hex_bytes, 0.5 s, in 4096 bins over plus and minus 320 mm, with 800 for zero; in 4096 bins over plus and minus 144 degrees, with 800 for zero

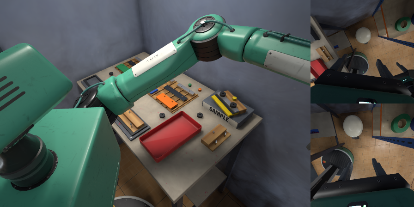R 296 532 -1, 0 100 -1, 69 0 -73, 61. L 357 411 199, 0 100 1, 10 1 -100, 91. Base. Camera 652, -6 68 73, 100 9 0

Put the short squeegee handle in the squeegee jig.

8027FD7FF80080080073169A50C9B97FB80373A752800800800
